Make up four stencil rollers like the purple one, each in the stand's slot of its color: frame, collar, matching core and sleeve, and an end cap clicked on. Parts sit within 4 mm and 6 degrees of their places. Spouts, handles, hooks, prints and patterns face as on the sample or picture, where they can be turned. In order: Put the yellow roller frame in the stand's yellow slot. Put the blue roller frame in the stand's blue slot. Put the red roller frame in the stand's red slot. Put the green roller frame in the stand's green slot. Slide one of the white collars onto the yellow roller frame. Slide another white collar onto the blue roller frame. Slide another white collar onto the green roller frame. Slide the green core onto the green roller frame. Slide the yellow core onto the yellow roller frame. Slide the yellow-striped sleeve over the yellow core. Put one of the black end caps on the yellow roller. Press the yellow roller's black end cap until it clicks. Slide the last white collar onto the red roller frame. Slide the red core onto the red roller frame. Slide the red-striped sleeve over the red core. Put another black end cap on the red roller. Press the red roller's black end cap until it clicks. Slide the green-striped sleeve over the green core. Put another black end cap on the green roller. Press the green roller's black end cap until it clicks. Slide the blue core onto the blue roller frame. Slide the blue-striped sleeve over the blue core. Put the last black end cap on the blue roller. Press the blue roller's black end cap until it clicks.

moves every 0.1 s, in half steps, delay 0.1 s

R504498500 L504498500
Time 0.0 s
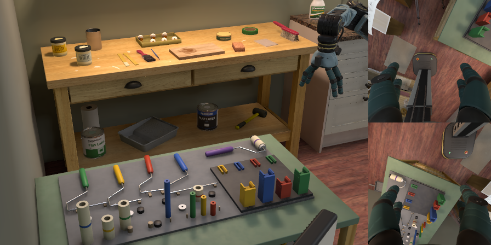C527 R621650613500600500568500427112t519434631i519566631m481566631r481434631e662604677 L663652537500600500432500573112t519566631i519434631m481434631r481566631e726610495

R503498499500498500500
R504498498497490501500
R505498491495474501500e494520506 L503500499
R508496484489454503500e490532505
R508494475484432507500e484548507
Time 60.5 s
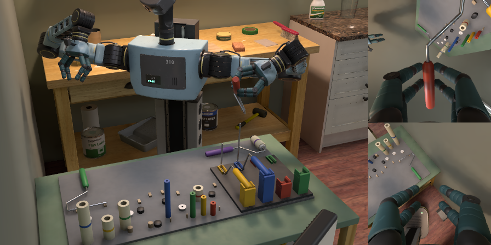C527 R397648638484585450405500531037t519473631i519527631m481527631r481473631e356640709 L546641587414544473550558436017t519514631i519481631m481483631r481516630e605654667

L556548492533480531500
L556564492533482531500
L556578492533484531500t499493498i500510497m500514495
L556592492533486531500
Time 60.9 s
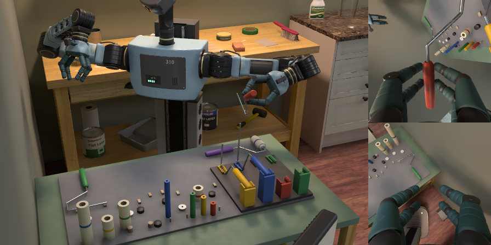C527 R397648638484585450405500531037t519473631i519527631m481527631r481473631e356640709 L556649585410533470543578454017t519514631i519481631m481483631r481516630e606657673

L555604491533486531500e500514519
L555616491533486531500m500513495
L555624491533488531500i500509497m500512495r500490496
L555630494533490531500t500493498i500508498m500511496
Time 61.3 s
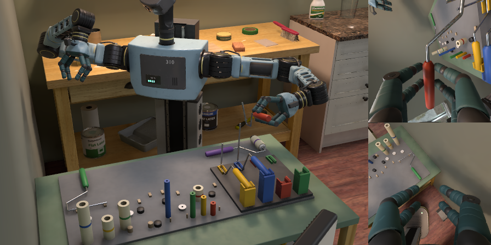C527 R397648638484585450405500530037t519473631i519527631m481527631r481473631e356640709 L565666583407521469530591473017t518514631i519481631m481483631r481516630e606659676

L554632492532492528500t500494498r500491497
L548630494530492527500
L545626495526494523500i500507498
L538618495522494518500m500510496
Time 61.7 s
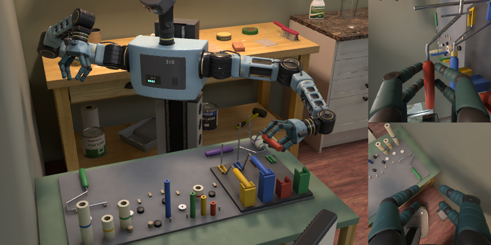C527 R397648638484585450405500530037t519473631i519527631m481527631r481473631e356640709 L574687582406510468514599491018t519515631i519480631m481483630r481517631e606659671

L531606495517496515500r500491497
L520588498511498509500t500495498r500492497
L510566499507498504500i500506499m500509497
L502540501t500494498m500510497r500491497
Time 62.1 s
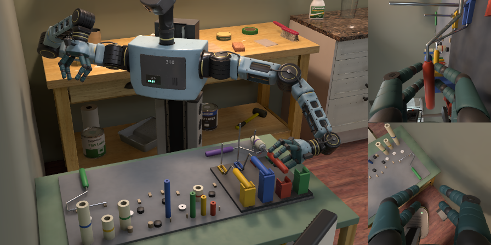C527 R397648637484585450405500530037t519473631i519527631m481527631r481473631e356640709 L579705581406505467505600501018t519515631i519480631m481483630r481517631e602659658

Li500508498m500511496r500490496
Lt500493497m500512496
hold
Lm500511496
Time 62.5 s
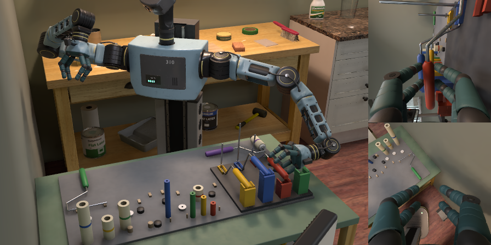C527 R397648638484585450405500531037t519473631i519527631m481527631r481473631e356640709 L579708581406505466505600502018t519514631i519480631m481483630r481516630e600661654

Li500509497m500512495r500489496
Lt500492498i500511497m500514495r500488496
Lt500492497i500512496m500515494r500487495
L496496502t500491497
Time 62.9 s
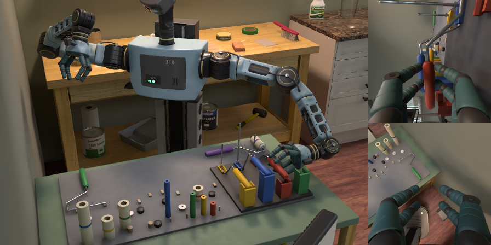C527 R397648637484585450405500531037t519473631i519527631m481527631r481473631e356640709 L579708581406505466505600502017t519514631i519481631m481483630r481516630e600661654

Lt500492497i500511496m500514495
Li500510497m500513495r500488496
L498498503
Lt500493498i500509498m500512496r500489496
hold
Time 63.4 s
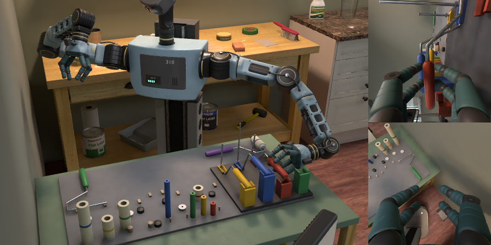C527 R397648638484585450405500531037t519473631i519527631m481527631r481473631e356640709 L579708581406505466505600502017t519514631i519481631m481483630r481516630e601660654

Li500509497
L498500503498502499500i500508497m500511496r500490496
L501506503495502492500t500494498i500507498m500510497r500491497
L501512503495502490500t500495498i500506498m500509497r500492497
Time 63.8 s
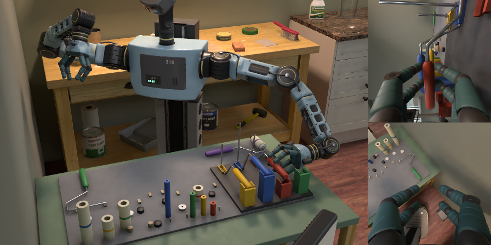C527 R397648638484585450405500531037t519473631i519527631m481527631r481473631e356640709 L579708581406506466505600501018t519514631i519480631m481483630r481517630e601661654

L502518501495502490500
L500518500
L498518499m500510497
L498516499t500494498i500508498m500511496r500490497
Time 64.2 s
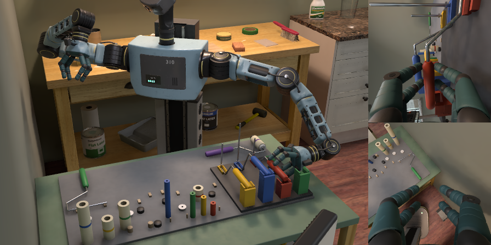C527 R397648638484585450405500531037t519473631i519527631m481527631r481473631e356640709 L579711581406509467510599499018t519515631i519480631m481483630r481517630e600661653

L500514500
L500512500t500493498e492510493
L500510500e495512497
L499508502t500494498
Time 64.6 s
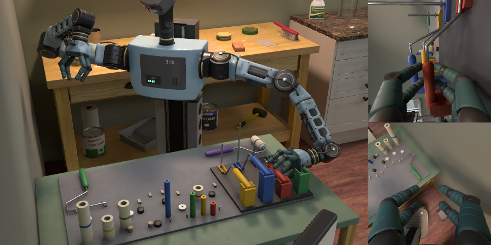C527 R397648637484585450405500531037t519473631i519527631m481527631r481473631e356640709 L579714580406510467510599499018t519514631i519480631m481483630r481517631e599662650

L498506503
Lt499496498i500507497m500509497r500492497
Lt499497499i500507498m500508498r500494498
Li500506498m500508498
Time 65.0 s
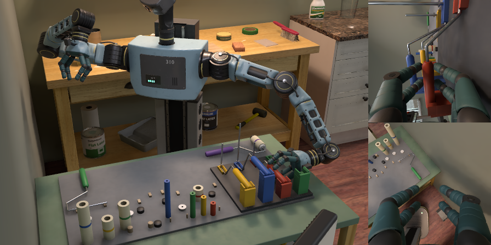C527 R397648638484585450405500531037t519473631i519527631m481527631r481473631e356640709 L579715580406510467510599499018t519514631i519480631m481482630r481516630e598664650

L499498502t500495498i500507498m500511496r500492497
Lt500496499i500506499m500509497r500494498
Lt500499499i500502499m500503499r500498499
L501498503t500501500i500499500m500499500r500501500
L503498502t500503500i500497500m500496500r500503500
L505498503t500505500i500495500m500495500r500505500
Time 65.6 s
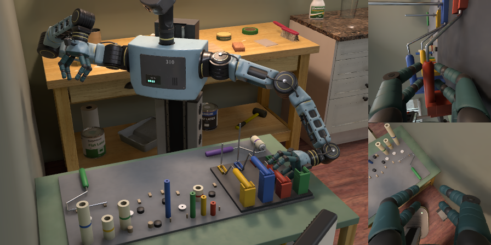C527 R397648638484585450405500531037t519473631i519527631m481527631r481473631e356640709 L579715580406510467511599499020t518516631i519479631m481481631r481517631e598664650

L507498504t500511500i500492500m500491500r500509500
L510496506t500508500i500496500m500496500r500506500
L520496510i500499500
L529494513t500502500
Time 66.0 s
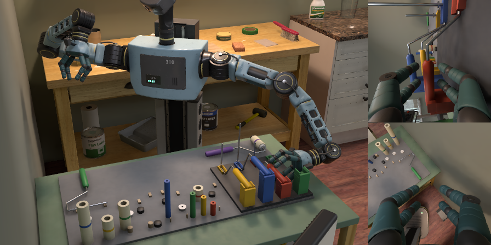C527 R397648638484585450405500531037t519473631i519527631m481527631r481473631e356640709 L581715581406510467511599499035t518525631i519473631m481474631r481524631e598664650

L537494515r500501500
L541492518i500501500
L539484516
L533468515498500499500
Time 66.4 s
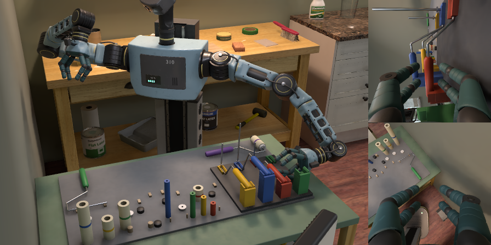C527 R397648638484585450405500531037t519473631i519527631m481527631r481473631e356640709 L587714583406510467511599499036t518526631i519474631m481474631r481525631e598665649

L513436510496500495500
L490408505492500490500
L463400503483502483500
L442406503473502475500
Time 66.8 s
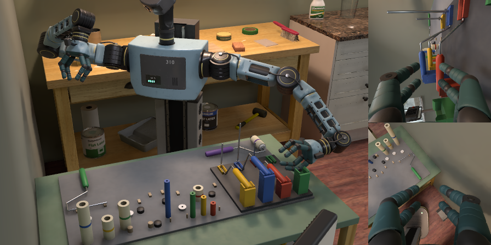C527 R397648637484585450405500531037t519473631i519527631m481527631r481473631e356640709 L589704584406512467514599497035t518526631i519474631m481474631r481525631e601661654

L429420502466504468500e525470590
L426434500463506464500
L424446499463506464500
L424454499465508465500
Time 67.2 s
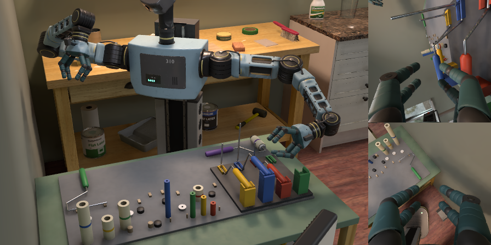C527 R397648638484585450405500531037t519473631i519527631m481527631r481473631e356640709 L578692584409522466530593479035t518526631i519474631m481474631r481525631e605655670

L425460501465510465500
L426466502468510464500
L427474501468512464500
L428480499468512464500
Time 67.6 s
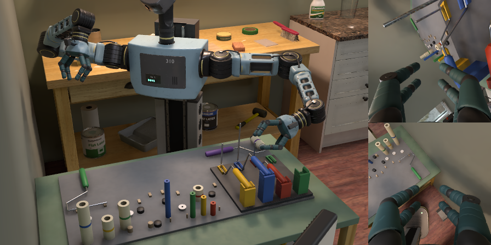C527 R397648638484585450405500531037t519473631i519527631m481527631r481473631e356640709 L566687583413534465547579461035t518526631i519474631m481474631r481525631e606654677

L427484498468516464500
L427488501469516465500
L427490501471518466500
L429494502471518466500
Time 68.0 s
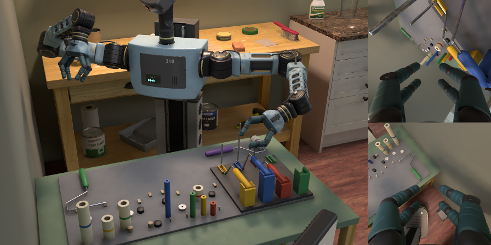C527 R397648637484585450405500531037t519473631i519527631m481527631r481473631e356640709 L554685583418546465557560444035t518526631i519474631m481474631r481525631e606652678

L428498499471520466500
L428502499472520465500
L428504499474522466500
L428508499474522466500
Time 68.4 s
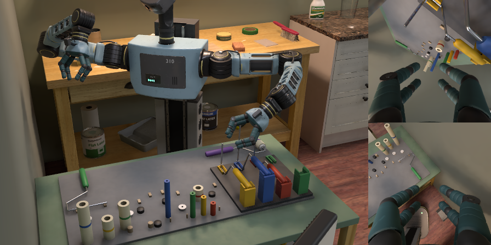C527 R397648638484585450405500531037t519473631i519527631m481527631r481473631e356640709 L542685582424556466560538429035t518526631i519474631m481474631r481525631e606651675

L430510500474524466500
L430512500476526467500
L430514500478526466500
L428516499478528466500
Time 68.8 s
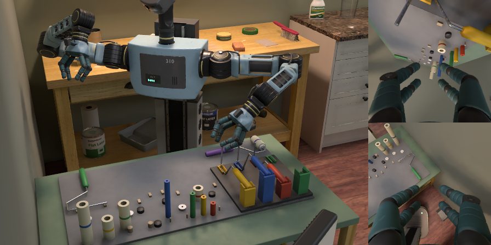C527 R397648638484585450405500531037t519473631i519527631m481527631r481473631e356640709 L531687582432565468554516417035t518526631i519474631m481474631r481525631e605652668

L428518499478528466500
L430518500480530467500
L430518500480530467500
L431518498482532468500
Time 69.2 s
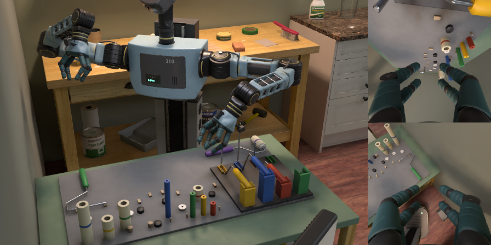C527 R397648638484585450405500531037t519473631i519527631m481527631r481473631e356640709 L519690581440574471540496409035t518526631i519474631m481474631r481525631e602653657

L431518498484532469500
L431518498485534467500
L430518500486534468500
L428518499486536468500
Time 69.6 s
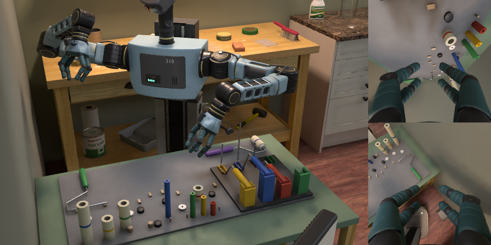C527 R397648638484585450405500531037t519473631i519527631m481527631r481473631e356640709 L508694581449582474520482404035t518526631i519474631m481474631r481525631e596656645

L428518499488536469500
L431518498490536470500e433502429
L431518498490538470500e426500432
L430518500491538472500e424492436
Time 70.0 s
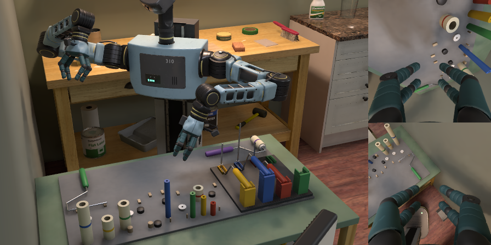C527 R397648638484585450405500531037t519473631i519527631m481527631r481473631e356640709 L496697580459589478496475403035t518526631i519474631m481474631r481525631e586658632

L430520500493540473500e415496440
L431518498493540473500
L431516498495540474500
L432520501497540475500
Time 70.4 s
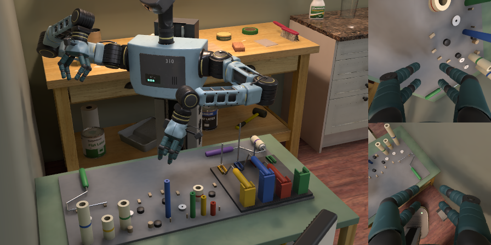C527 R397648638484585450405500531037t519473631i519527631m481527631r481473631e356639709 L485701579470594483470474408035t518526631i519474631m481474631r481525631e573657622

L432520501498540476500
L433520499499542474500
L431518498500542477500
L431520498502542478500
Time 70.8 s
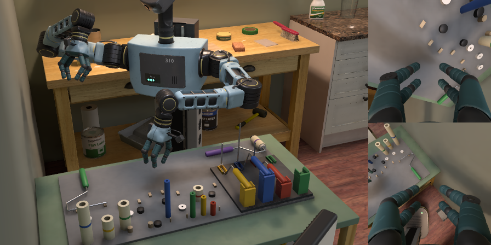C527 R397649638484585450405500531037t519473631i519527631m481527631r481473631e356639709 L474704579481597489446480418035t518526631i519474631m481474631r481525631e557657615

L431522498503542479500
L433526499503544479500
L433534499505544480500
L437540500507542481500
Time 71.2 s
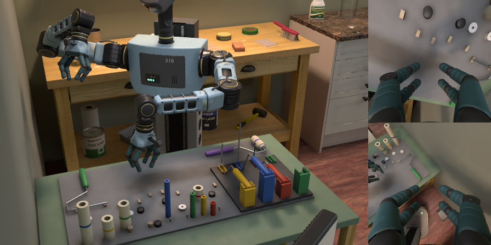C527 R397649638484585450405500531037t519473631i519527631m481527631r481473631e356639709 L462708579491599495425490434035t518526631i519474631m481474631r481525631e540656612

L453546500505530487500
L471544501502520492500
L488532500
hold
